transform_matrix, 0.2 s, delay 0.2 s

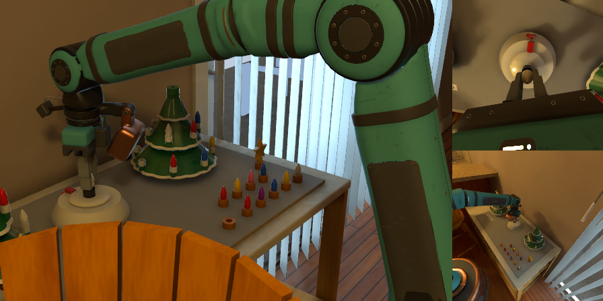R 733 236 89, 0 0 -100, 71 -70 0, 20. Camera -260 656 613, 73 -55 -40, -59 -80 2
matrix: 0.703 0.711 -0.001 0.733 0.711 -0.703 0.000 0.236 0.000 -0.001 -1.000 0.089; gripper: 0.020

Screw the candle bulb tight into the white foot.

matrix: 0.715 0.699 -0.002 0.734 0.699 -0.715 -0.001 0.235 -0.002 0.000 -1.000 0.089; gripper: 0.036
